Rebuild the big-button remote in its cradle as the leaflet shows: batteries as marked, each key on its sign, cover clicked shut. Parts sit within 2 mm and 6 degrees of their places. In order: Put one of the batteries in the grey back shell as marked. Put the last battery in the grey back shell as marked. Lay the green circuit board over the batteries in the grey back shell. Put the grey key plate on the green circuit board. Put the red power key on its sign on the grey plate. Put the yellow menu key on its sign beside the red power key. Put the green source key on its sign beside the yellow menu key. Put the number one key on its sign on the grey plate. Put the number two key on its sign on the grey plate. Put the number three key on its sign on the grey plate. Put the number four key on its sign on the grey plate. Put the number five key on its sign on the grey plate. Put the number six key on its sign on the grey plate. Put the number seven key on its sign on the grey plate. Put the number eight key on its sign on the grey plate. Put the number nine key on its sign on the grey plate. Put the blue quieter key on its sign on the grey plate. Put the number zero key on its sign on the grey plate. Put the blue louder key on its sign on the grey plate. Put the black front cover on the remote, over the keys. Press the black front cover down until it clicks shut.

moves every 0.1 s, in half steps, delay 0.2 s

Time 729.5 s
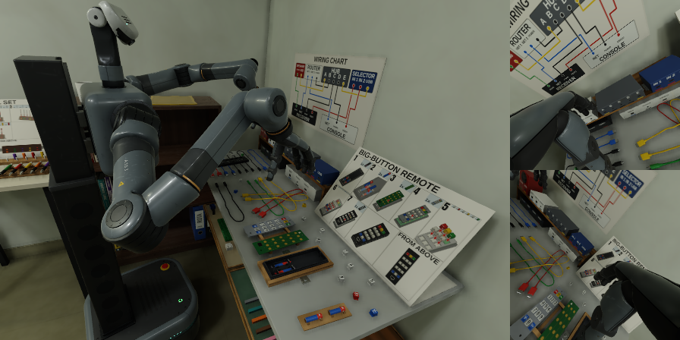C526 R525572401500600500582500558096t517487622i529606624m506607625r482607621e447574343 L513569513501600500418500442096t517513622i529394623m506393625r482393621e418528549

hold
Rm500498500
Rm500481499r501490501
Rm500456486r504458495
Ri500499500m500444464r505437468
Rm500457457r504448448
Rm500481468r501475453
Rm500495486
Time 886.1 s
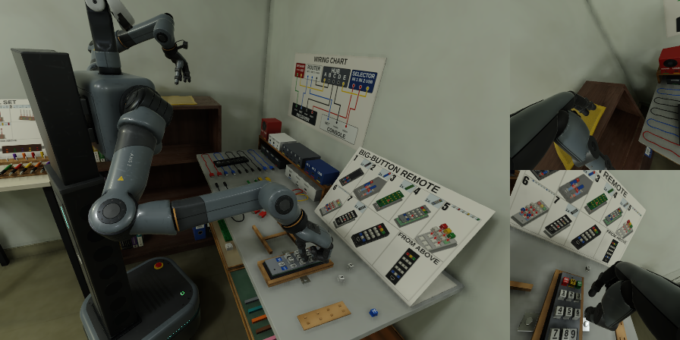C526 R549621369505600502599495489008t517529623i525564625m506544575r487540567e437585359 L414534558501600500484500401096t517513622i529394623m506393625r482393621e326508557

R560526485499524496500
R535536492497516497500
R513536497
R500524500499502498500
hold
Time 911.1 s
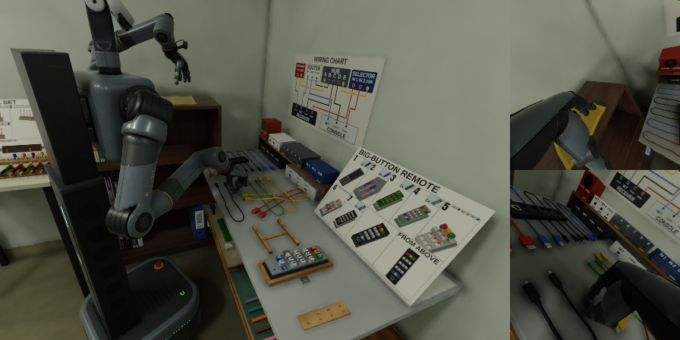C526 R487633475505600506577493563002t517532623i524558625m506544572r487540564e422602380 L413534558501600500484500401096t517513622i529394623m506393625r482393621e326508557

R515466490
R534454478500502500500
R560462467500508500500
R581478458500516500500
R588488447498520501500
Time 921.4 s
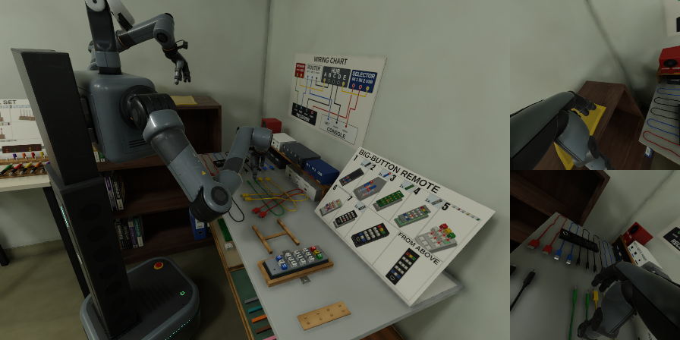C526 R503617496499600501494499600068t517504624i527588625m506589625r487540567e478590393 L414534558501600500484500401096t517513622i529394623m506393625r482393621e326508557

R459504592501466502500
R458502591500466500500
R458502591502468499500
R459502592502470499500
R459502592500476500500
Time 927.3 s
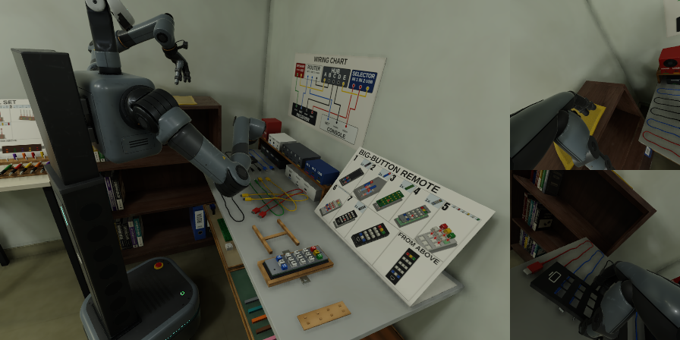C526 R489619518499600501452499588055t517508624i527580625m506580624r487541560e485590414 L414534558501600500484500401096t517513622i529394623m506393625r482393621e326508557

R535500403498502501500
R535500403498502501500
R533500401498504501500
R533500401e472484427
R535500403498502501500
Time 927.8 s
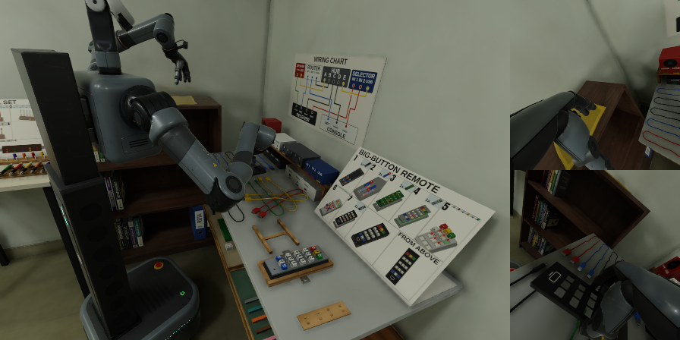C526 R499619492499600501454498589055t517508624i527580625m506580624r487541560e481586390 L414534558501600500484500401096t517513622i529394623m506393625r482393621e326508557

R535500403498502501500
R535502403498504501500
R535502403
R535500403498502501500
R535500403
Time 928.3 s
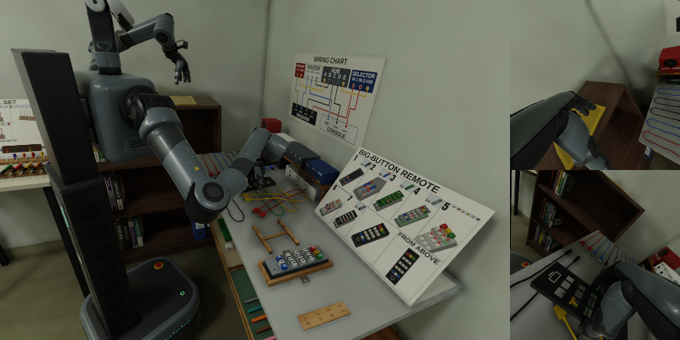C526 R508619465498600501457498590055t517508624i527580625m506580624r487541560e472581373 L414534558501600500484500401096t517513622i529394623m506393625r482393621e326508557

R536500404497504500500
R536500404
R535500403498502501500
R535500403498504501500
R535502403
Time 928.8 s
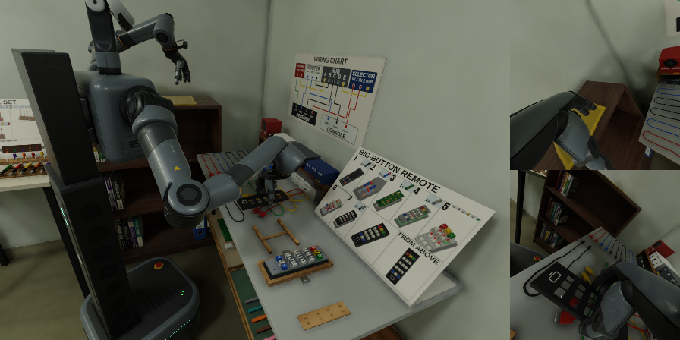C526 R518619438498600501459499591055t517508624i527580625m506580624r487541560e463577363 L413534558501600500484500401096t517513622i529394623m506393625r482393621e326508557

R535502403498502501500
R535500403497502503500
R536498404498504501500t501506500m500498500
R536500404
R535500403497502500500
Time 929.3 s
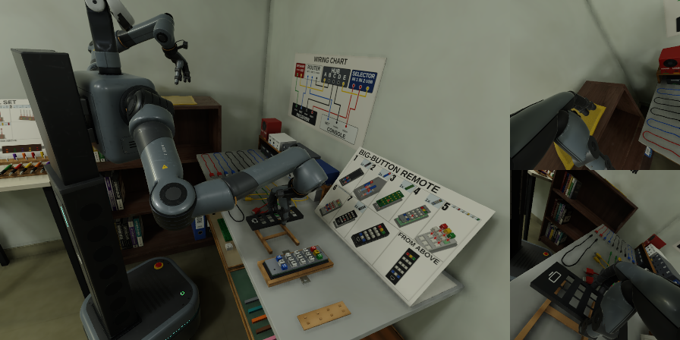C526 R527619411498600501462498592055t517508624i527580625m506580624r487541560e459574359 L414534558501600500484500401096t517513622i529394623m506393625r482393621e326508557

R533498404497502500500
R534500408
R530502419
R524504434
R516510459
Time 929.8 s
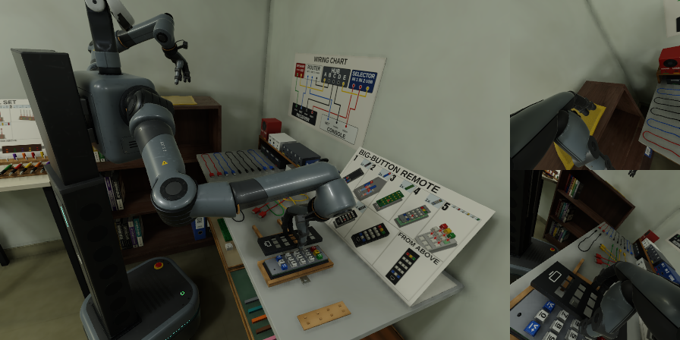C526 R536619386498600501463498593055t517508624i527580625m506580625r487541560e463570359 L414534558501600500484500401096t517513622i529394623m506393625r482393621e326508557

R508516478
R502512490
hold
hold
R498512501
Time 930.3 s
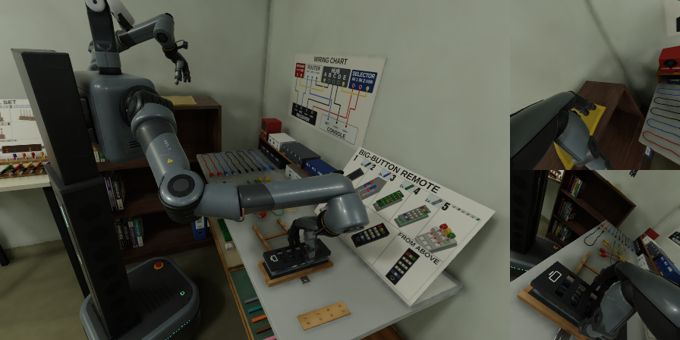C526 R538622380498600500463499593055t517508624i527580625m506580625r487541560e465569360 L414534558501600500484500401096t517513622i529394623m506393625r482393621e326508557

R497522500
R499520498
R500510500
R500506500
R500506500
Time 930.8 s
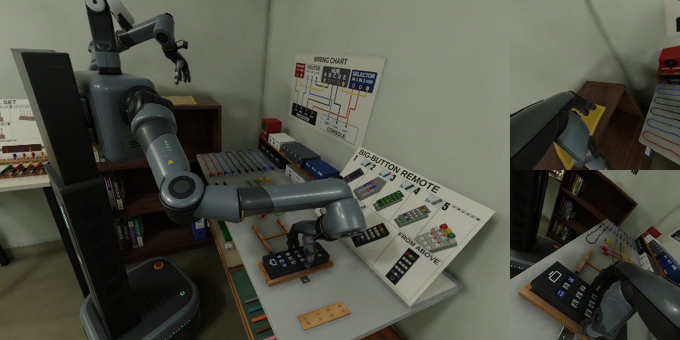C526 R538626379498600500463499593055t517508624i527580625m506580625r487541560e465571361 L414534558501600500484500401096t517513622i529394623m506393625r482393621e326508557

R500508500
R500510500
R500510500
R500510500
hold
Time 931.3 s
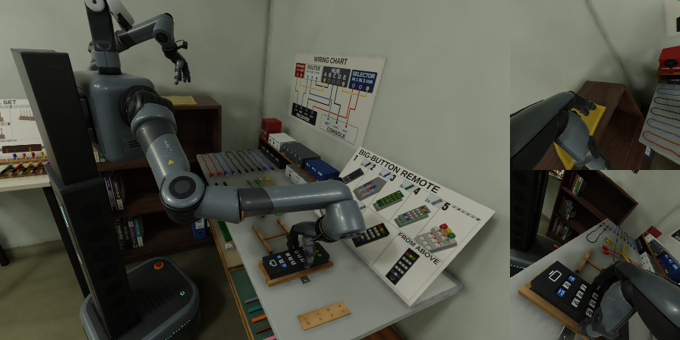C526 R538627380498600500463499593055t517508624i527580625m506580625r487541560e465571361 L413534558501600500484500401096t517513622i529394623m506393625r482393621e326508557

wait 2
R499502498
R500498500
hold
R503500500500500503500
hold
R503500500498500501500
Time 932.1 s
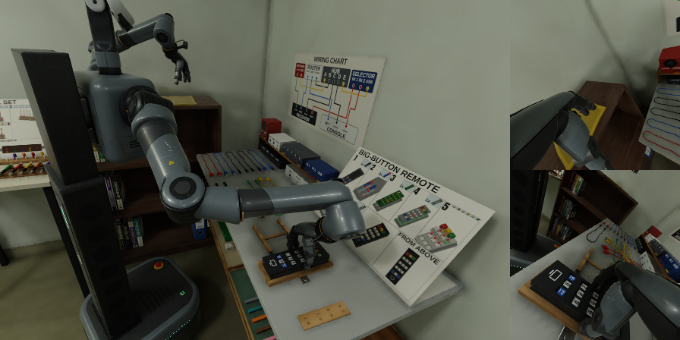C526 R538627380497600500463499593055t517508624i527580625m506580625r487541560e466571361 L413534558501600500484500401096t517513622i529394623m506393625r482393621e326508557

R500500500
hold
hold
hold
R501500502498500501500
R501502502
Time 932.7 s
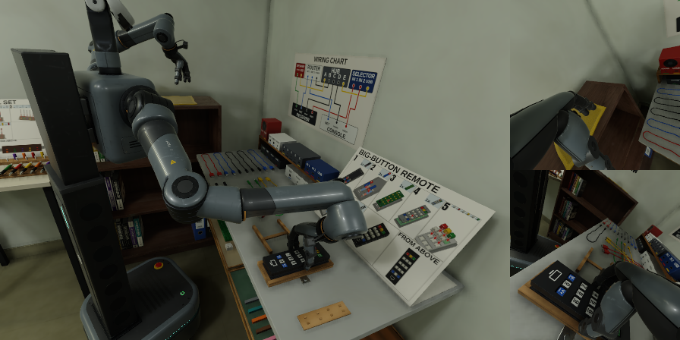C526 R538627380496600499463499593055t517508624i527580625m506580625r487541560e466571361 L413534558501600500484500401096t517513622i529394623m506393625r482393621e326508557

R501504502
R500506500
R500506500t499505500
R500506500
R500504500
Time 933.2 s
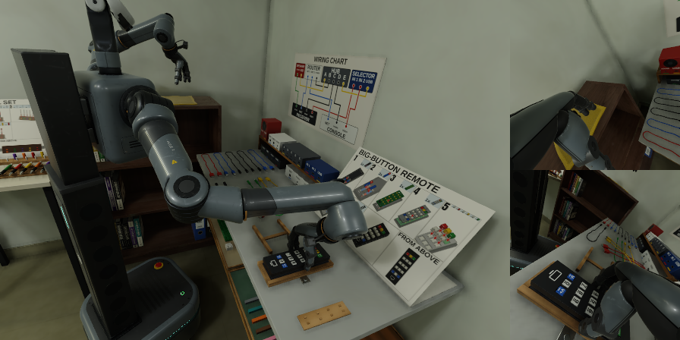C526 R539628380496600499463500593055t517508624i527580625m506580625r487541560e467571362 L414534558501600500484500401096t517513622i529394623m506393625r482393621e326508557

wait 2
Rt500503500i500499500m500499500
Rt501500500i500500501m500499500
Rt500499500i500501500m500501500
Rt500498500i500502500m500502500
R500502500t500498500i500503499m500503500
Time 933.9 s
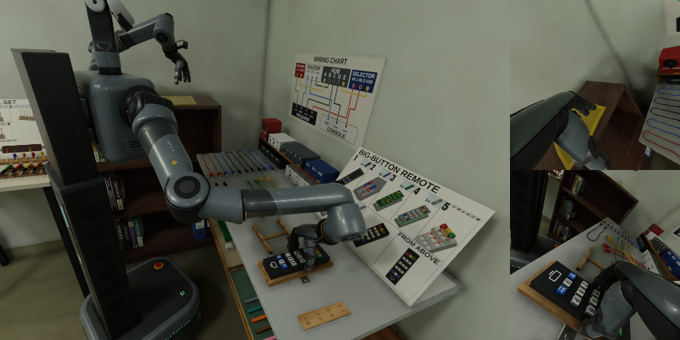C526 R539629380496600499463500593057t517507624i527581626m506580625r487541560e467571362 L414534558501600500484500401096t517513622i529394623m506393625r482393621e326508557

Rt500497500i500503500m500503500
Rt500498500m500504500
Rt500501500i500501500m500504500
R496498498502500499500
R488494494505500493500m500503501
R487492493505500491500t500504500i500496500m500496500r500499507
